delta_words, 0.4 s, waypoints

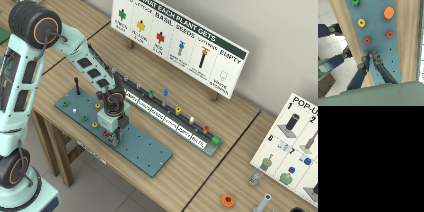R -82 1255 754, 0 100 -1, 61 0 79, 11. Base. Camera 1290, 5 81 58, 100 -6 0

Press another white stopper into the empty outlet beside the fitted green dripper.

R right 7 up 31 away 21 close 11 B500500500
